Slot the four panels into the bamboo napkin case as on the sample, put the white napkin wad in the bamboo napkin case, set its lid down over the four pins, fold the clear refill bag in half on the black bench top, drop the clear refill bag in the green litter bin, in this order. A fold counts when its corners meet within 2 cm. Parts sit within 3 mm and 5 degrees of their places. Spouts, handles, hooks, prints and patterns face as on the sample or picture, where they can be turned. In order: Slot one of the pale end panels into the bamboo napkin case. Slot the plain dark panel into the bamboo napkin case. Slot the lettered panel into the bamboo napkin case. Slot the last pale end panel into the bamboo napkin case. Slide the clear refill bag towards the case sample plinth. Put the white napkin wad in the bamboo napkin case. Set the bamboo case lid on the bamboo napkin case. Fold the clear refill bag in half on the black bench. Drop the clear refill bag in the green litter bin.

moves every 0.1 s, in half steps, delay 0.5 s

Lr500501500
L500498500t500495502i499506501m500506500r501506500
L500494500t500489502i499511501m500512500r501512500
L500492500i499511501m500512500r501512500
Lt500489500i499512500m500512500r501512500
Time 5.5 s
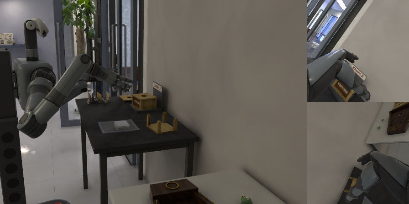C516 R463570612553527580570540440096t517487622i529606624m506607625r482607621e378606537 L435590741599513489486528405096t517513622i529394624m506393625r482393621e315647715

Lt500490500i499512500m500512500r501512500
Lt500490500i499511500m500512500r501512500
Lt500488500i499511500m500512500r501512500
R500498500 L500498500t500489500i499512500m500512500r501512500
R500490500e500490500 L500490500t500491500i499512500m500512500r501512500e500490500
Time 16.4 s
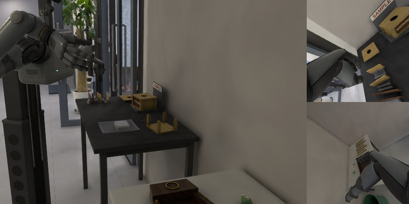C516 R443528511592527528516540410096t517487622i529606623m506607625r482607621e330565507 L397601816493598521414504450022t517473624i525434624m506434624r486433621e352581717

hold
hold
L502500501
hold
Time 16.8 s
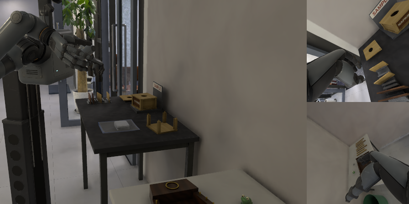C516 R443529511592527528516540410096t517487622i529606623m506607625r482607621e330565507 L396601819492597525413505451022t517473624i525434624m506434624r486433621e353582717

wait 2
L500510500t500498500i500499500r500502500
L502524501t500494499i500501500m500501500
L502548501t500499500
L501568503502502501500t500497499i500501500
L503584503t500502500i500501500
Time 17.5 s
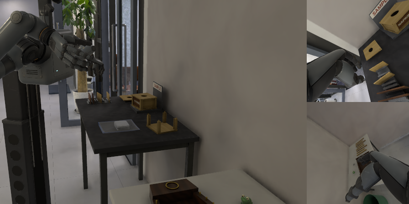C516 R443529511592527528516540410096t517487622i529606623m506607625r482607621e330565507 L396601819492597525413505451022t517473624i525434624m506434624r486433621e353582717

L505590504
L503588503
L501576503500502500500
L502552501
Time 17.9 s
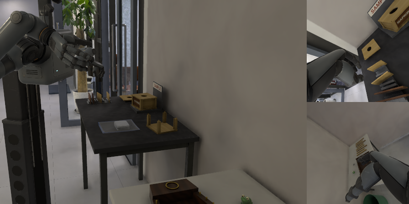C516 R443529511592527528516540410096t517487622i529606623m506607625r482607621e330565507 L396611820492596525412505452018t517470623i525435624m506435624r486435621e354584715

L502530501
L500514500
L500504500
hold
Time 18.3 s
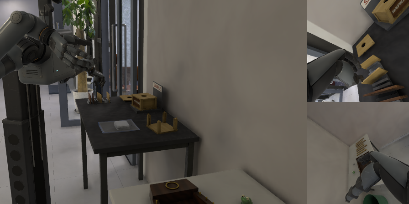C516 R443529511592527528516540410096t517487622i529606623m506607625r482607621e330565507 L397630821492596525412505453019t517471623i525435624m506435624r486435621e358587714

hold
L500510500
L498522499
L498534499
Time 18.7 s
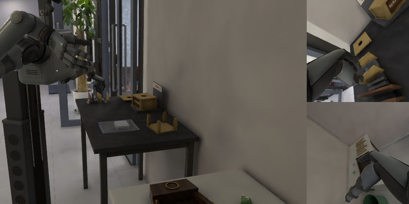C516 R443529511592527528516540410096t517487622i529606623m506607625r482607621e330565507 L397634821492596525412505453019t517471623i525435624m506435624r486435621e359588714

L500538500
L500534500
L500526500
L501514498
hold
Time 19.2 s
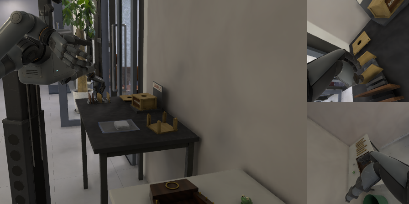C516 R443529511592527528516540410096t517487622i529606623m506607625r482607621e330565507 L397638821492596525412505453019t517471623i525435624m506435624r486435621e360589713

hold
Lt500498500i500501500m500502500r500503500
Lt500496500i500503500m500505500r500505500
Lr500505500
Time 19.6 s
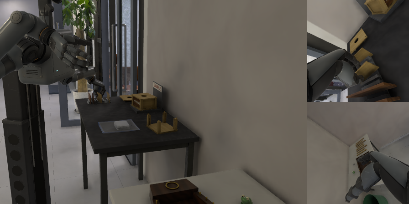C516 R443529511592527528516540410096t517487622i529606623m506607625r482607621e330565507 L397644821492596525412505453019t517471623i525435624m506435624r486435621e361589714

Lt500497500i500503500m500505500r500505500
Lt500497500i500503500m500505500r500505500
Lt500497500i500503500m500505500r500505500
Lt500497500i500504500m500505500r500506500
Lt500497500i500504500m500505500
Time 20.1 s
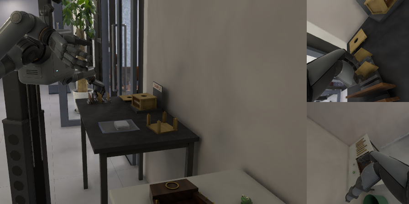C516 R443529511592527528516540410096t517487622i529606623m506607625r482607621e330565507 L397644821492596525412505453014t517468623i525437624m506438624r486439621e361589713

Lt500501500i500504500m500504500
Li500504500m500500499r500501499
Li500504500m500499499
Li500504500
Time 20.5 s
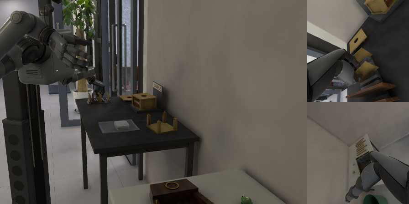C516 R443529511592527528516540410096t517487622i529606623m506607625r482607621e330565507 L397644821492596525412505453006t517465623i525441624m506444625r487444621e361589713

Lt501489497i500504498m500504499r500501500
Lt502477491i499510495m500508497r500502499
Lt504468486i499515492m500510496r500504498
Lt504471486
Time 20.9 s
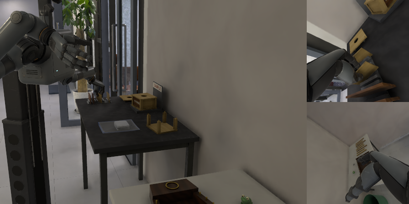C516 R443529511592527528516540410096t517487622i529606623m506607625r482607621e330565507 L397644821492596525412505453004t517466624i524445624m506447625r487448621e361589713

hold
Lt504472487m500510495
hold
R498500499 L502500501
